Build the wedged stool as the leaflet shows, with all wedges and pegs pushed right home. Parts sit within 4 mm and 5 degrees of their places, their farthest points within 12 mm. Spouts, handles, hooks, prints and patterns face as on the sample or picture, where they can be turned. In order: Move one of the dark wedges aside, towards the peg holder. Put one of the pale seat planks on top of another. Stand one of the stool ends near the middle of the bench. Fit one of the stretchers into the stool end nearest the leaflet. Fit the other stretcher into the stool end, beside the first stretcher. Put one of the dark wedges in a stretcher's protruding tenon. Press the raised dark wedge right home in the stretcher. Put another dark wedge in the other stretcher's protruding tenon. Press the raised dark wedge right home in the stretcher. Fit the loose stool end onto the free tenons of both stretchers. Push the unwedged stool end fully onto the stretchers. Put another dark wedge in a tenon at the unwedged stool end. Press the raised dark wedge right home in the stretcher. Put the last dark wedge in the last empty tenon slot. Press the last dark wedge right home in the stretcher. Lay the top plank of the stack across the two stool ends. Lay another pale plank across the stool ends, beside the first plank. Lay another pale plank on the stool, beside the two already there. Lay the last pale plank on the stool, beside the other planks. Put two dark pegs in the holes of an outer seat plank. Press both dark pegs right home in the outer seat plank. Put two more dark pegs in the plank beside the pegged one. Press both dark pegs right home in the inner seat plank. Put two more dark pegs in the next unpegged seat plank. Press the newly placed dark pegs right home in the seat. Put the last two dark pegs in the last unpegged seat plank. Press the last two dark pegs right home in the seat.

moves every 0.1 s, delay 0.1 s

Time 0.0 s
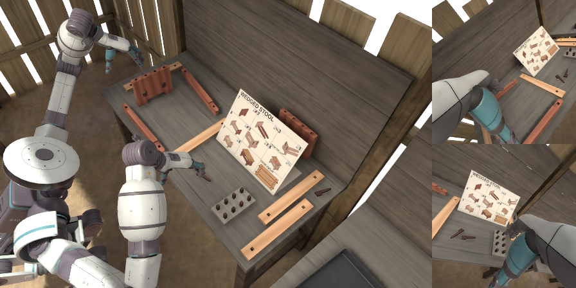C552 R462759412500600500594500534119t521486652i530630654m506630655e437761304 L395731534500600500406500466119t521514652i530370654m506370654e312761576

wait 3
R500501500 L500501500
Re499498498 Le497498501
hold
Re498495497 L500500500e494496501
Le494497501
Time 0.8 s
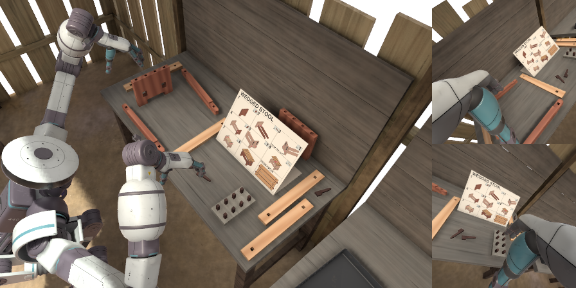C552 R463759412500600500594500534119t521486652i530630654m506630655e437761303 L395731534500600500406500466119t521514652i530370654m506370654e312760576

Re497493496 Le493495501
Le493495501
Re496493496 Le491494501
R501501500e496493496 Le491494501
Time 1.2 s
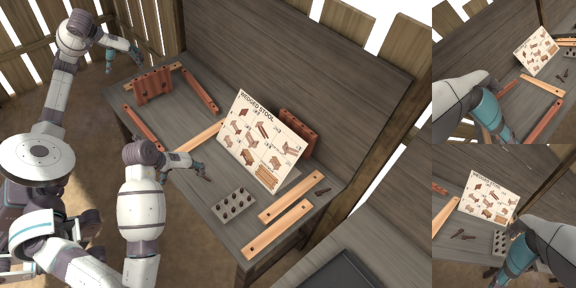C552 R462759412500600500594500534119t521486652i530630654m506630655e436758302 L395731534500600500406500466119t521514652i530370654m506370654e309758577

Re496491495 Le490493501
Re496491495 Le489492501
Re496491495 L500501500e489492501
Re495490495 Le489491501
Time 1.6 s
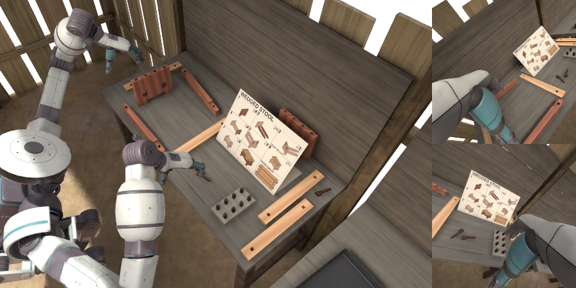C552 R463759412500600500594500534119t521486652i530630654m506630655e434755300 L395731534500600500406500466119t521514652i530370654m506370654e305755577

R500501500e495489494 Le488490501
Re495489494 Le487490501
Re495488494 Le487489500
Re495488494 Le487489500
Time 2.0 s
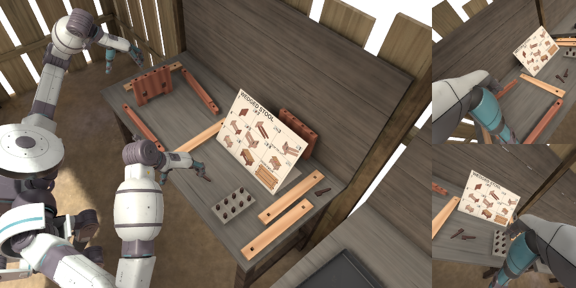C552 R463759412500600500594500534119t521486652i530630654m506630655e432750298 L395731534500600500406500466119t521514652i530370654m506370654e300751577

Re495487494 Le487488500
Re495486495 Le486487500
Re495487495 Le486487500
Re495486495 Le487487500
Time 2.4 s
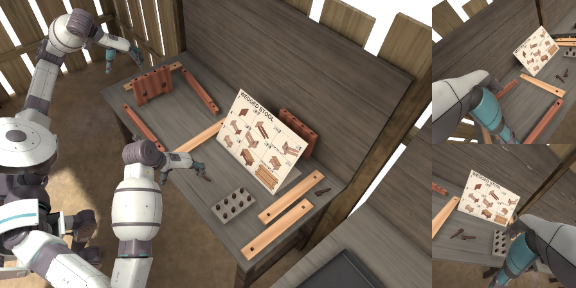C552 R463759412500600500594500534119t521486652i530630654m506630655e430744295 L395731534500600500406500467119t521514652i530370654m506370654e294746577

Re495486495 Le487486500
Re495486495 Le487486499
Re496488496 Le489488499
Re497490497 Le491490500
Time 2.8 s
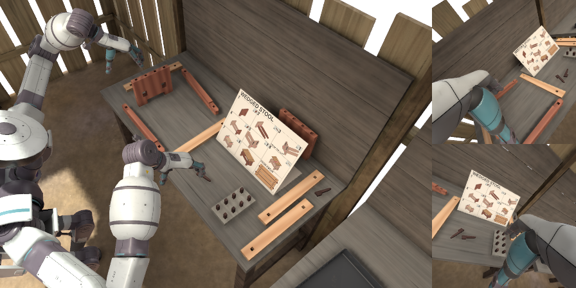C552 R463759412500600500594500534119t521486652i530630654m506630655e428738293 L395731534499600500406499466119t521514652i530370654m506370654e289740577

Re497488497 Le490488500
Re496486496 Le488486499
Re496488497 Le490487499
Re497491497 Le492490500
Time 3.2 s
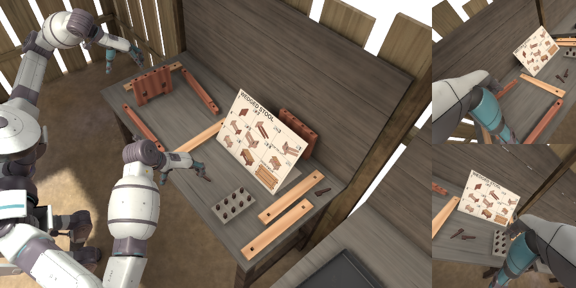C552 R463759412500600500594500534119t521486652i530630654m506630655e426733292 L395731534499600500406500466119t521514652i530370654m506370654e285734577

Re497489497 Le492488500
Re497486497 Le490485499
Re496485497 Le489484499
Re496486497 Le490484499
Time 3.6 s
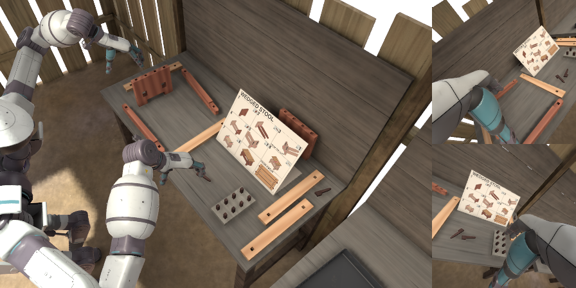C552 R463759412500600500594500534119t521486652i530630654m506630655e425728291 L395731534499600500406500466119t521514652i530370654m506370654e281729577

Re497486497 Le490484499
Re497485497 Le490484499
Re497485498 Le490483499
Re497484498 Le491483499
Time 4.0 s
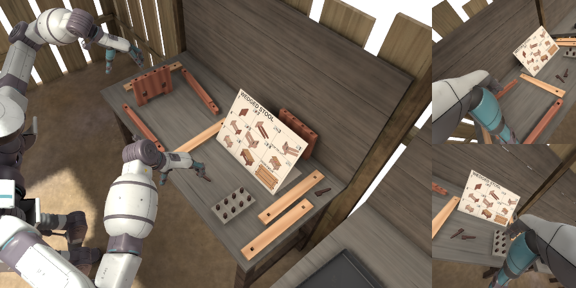C552 R463759412500600500594500534119t521486652i530630654m506630655e424722290 L395731534500600500406500466119t521514652i530370654m506370654e277722576

Re496484498 L500500501e491482498
Re496483498 L500501501e491481498
Re496483499 Le491481498
Re496482499 Le491480498
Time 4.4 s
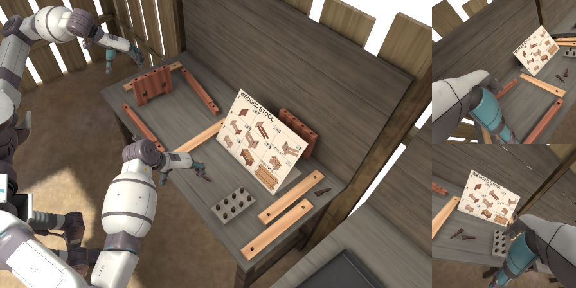C552 R463759412500600500594500534119t521486652i530630654m506630655e422715289 L395731534499600500406499466119t521514652i530370654m506370654e273714575

Re496481499 Le492479498
Re496483499 Le493480498
Re496485500 Le494482498
R500499500e496485500 L500499500e494483498
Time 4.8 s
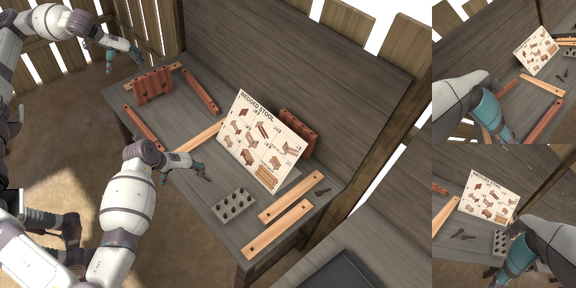C552 R462760412500600500594500534119t521486652i530630654m506630655e421707289 L395731534499600500406499467119t521514652i530370654m506370654e269706575

Re496485500 Le495483498
Re496487500 Le495485498
R500498500e496487501 Le496485498
Re496487501 L499499500501500500500e496486498
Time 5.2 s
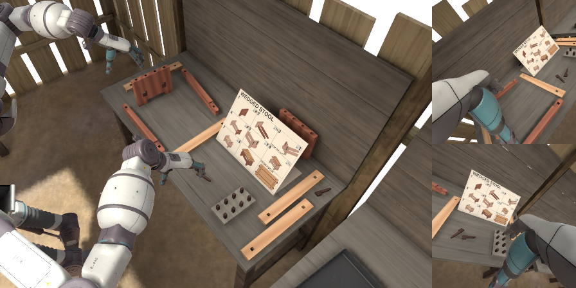C552 R462760412500600500594500534119t521486652i530630654m506630655e419701289 L395731534499600500406499466119t521514652i530370654m506370654e267699574

Re496488501 L499499500e497487498
Re497489501 Le497488498
Re497491501 L500499500e497489499
R500499500e497493501 Le497491499
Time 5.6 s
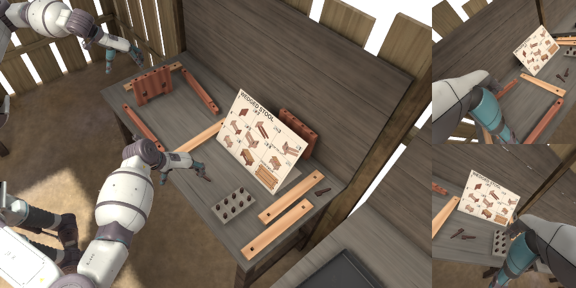C552 R463759412500600500594500534119t521486652i530630654m506630655e418696289 L395731534499600501406499466119t521514652i530370654m506370654e265693573

Re497491500
R500499500e497493500 L500499500e498493499
R499499500e498495500 Le498494499
Re498494500 L500496500
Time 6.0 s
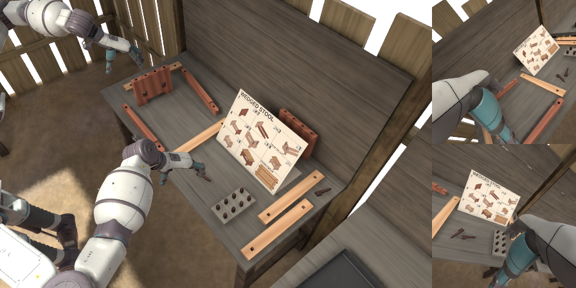C552 R462760412500600499594501534119t521486652i530630654m506630655e417693290 L395731534499600500406499466119t521514652i530370654m506370654e265690573

hold
L500498500
hold
hold
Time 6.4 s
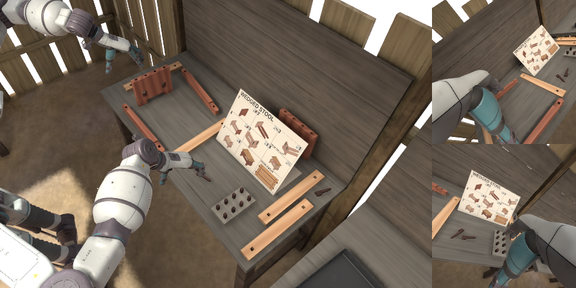C552 R462759412500600500594500534119t521486652i530630654m506630655e416692290 L395731534499600500406499466119t521514652i530370654m506370654e264688572

hold
R500499500 B503500502
B512500510
B526500520
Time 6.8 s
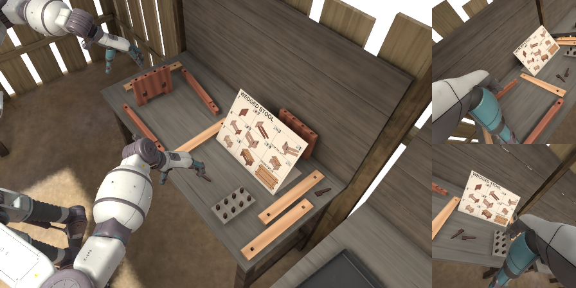C552 R463759413500600500594500534119t521486652i530630654m506630655e417692290 L394731535500600501406500466119t521514652i530370654m506370654e264688572

B539501530
R506504504500500501500 B550502538
B558502544
B563502548
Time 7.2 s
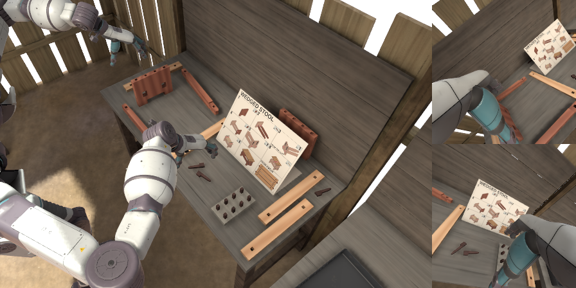C552 R477759436500600500590500543119t521486652i530630654m506630655e439692307 L398731551499600501410500457119t521514652i530370654m506370654e264688575

B563502549
R499498500 B560503547
B555502542
B546502536
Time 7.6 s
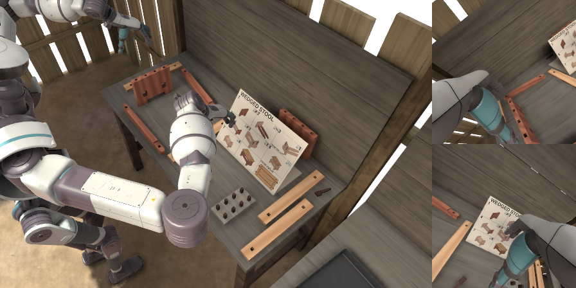C552 R495759474500600500583500555119t521486652i530630654m506630655e475692340 L400731576499600500417500445119t521514652i530370654m506370654e264688581

B535501528
B523501518
hold
hold
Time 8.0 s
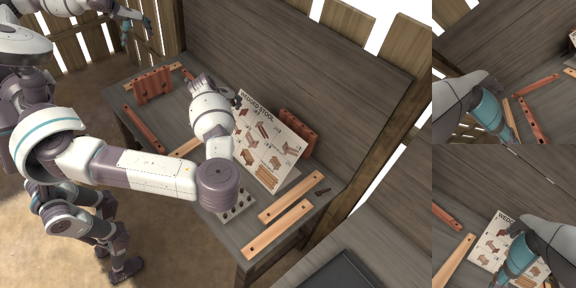C552 R502760495499600500579501561119t521486652i530630654m506630655e495692363 L400731590499600500421499439119t521514652i530370654m506370654e263688584

hold
hold
hold
hold
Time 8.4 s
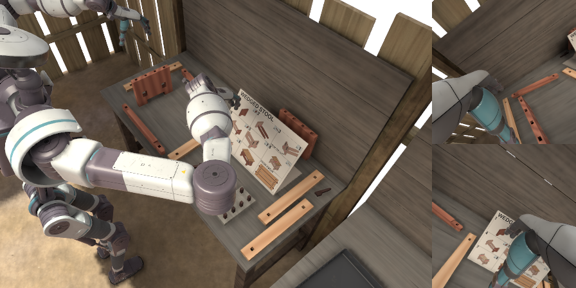C552 R501758493500600500579500561119t521486652i530630654m506630655e495692363 L398730588500600501421500439119t521514652i530370654m506370654e263688584

hold
hold
hold
hold
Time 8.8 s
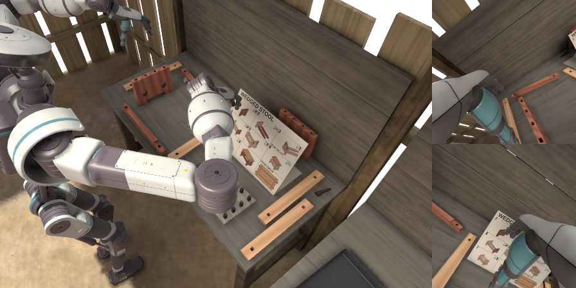C552 R501759494500600500579500561119t521486652i530630654m506630655e495692363 L399731589499600500421500439119t521514652i530370654m506370654e263688585

hold
Ri499500500m500492500
Ri496500500m500468494
Ri493500499m501439471
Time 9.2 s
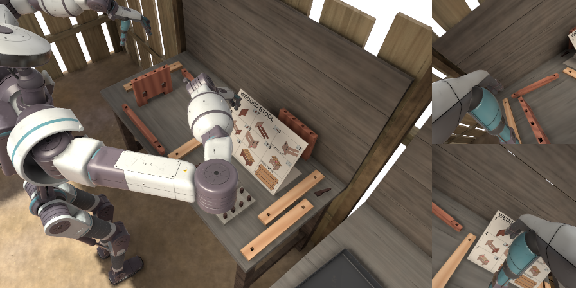C552 R501759494500600500579500561119t521486652i529630654m506624654e495692363 L399731589499600500421500439119t521514652i530370654m506370654e263688584

Ri493500499m502438446
Rm502464454
hold
Rm501497491
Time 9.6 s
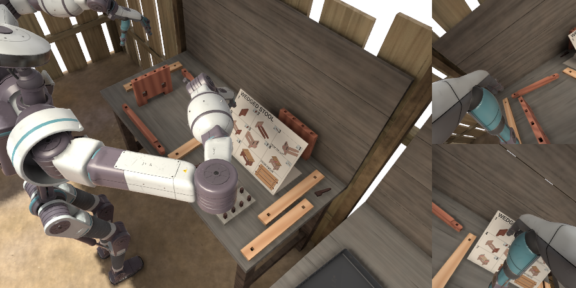C552 R501759493500600500579500561086t521486652i522629653m508556601e495692363 L399731588499600500421500439119t521514652i530370654m506370654e263688584

Rm501499493
hold
hold
hold
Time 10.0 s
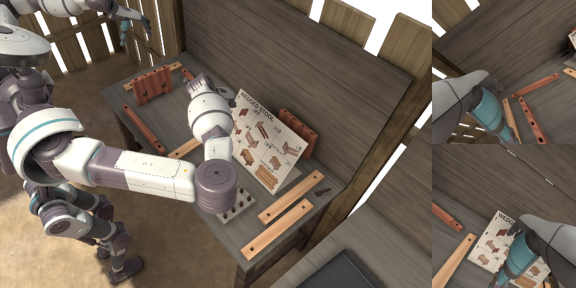C552 R501759494500600500579500561085t521486652i521629653m509554593e495692363 L399731589499600500421500439119t521514652i530370654m506370654e263688584

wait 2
R498504499500498499500t500502501i500492502
R495508497499496498500t500505501i500488502
R490515494498493496500t500508501i500487501
R487520492498490494500t500510501i500489500
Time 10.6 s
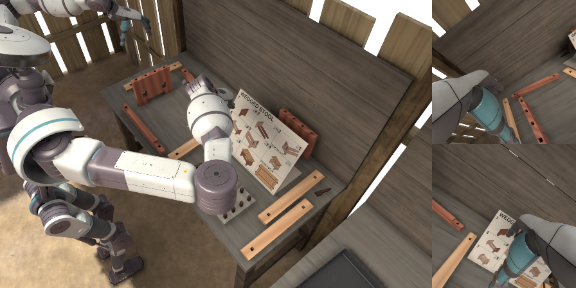C552 R500761493501600500577499563080t522488652i521621654m509554593e495692362 L399731589499600500421500439119t521514652i530370654m506370654e263688584

R484527489497487492500t500511501i500490500
R481530488496485491500i500490499e498508491
R479532487496484491500i500490493
R480532487496484491500t500502498i502490487
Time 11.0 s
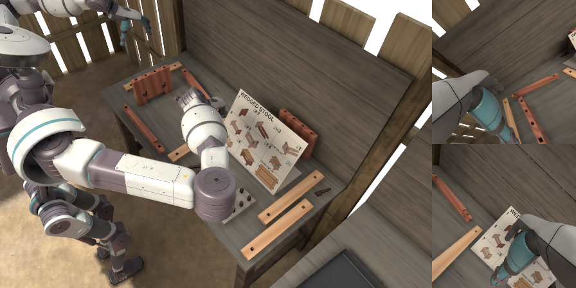C552 R494771488513599496564495576058t522502655i522607654m509554593e494696359 L399731589499600500421500439119t521514652i530370654m506370654e263688584

R480533486496484491500t500506499i503491484
R480533486496484491500t500509499i503491488
R480533487497484491500t500508498i502491494e497512493
R480533487497484491500t500509492i501491499
